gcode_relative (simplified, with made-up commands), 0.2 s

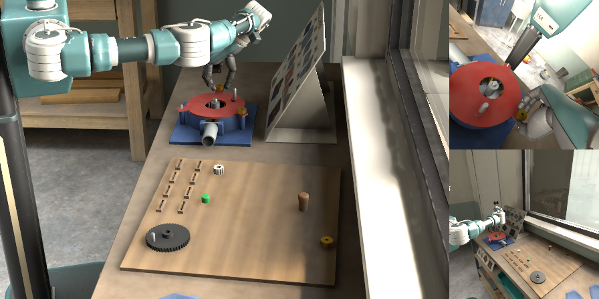R 515 90 74, -2 1 -100, -100 7 2, 21, tips 15 28 124, 24 64 125, 7 64 126, -10 40 66, -21 39 60. Base. Camera 152 -1812 906, 17 86 -47, 98 -21 -3

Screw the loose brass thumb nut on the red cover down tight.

G91 G1 X0.0 Y0.0 Z0.0 A0.0 B0.0 C0.0 S19.7
M100 (thumb) 0.1 1.7 0.5
M100 (index) 0.1 3.6 0.2
M100 (middle) 0.0 4.4 0.4
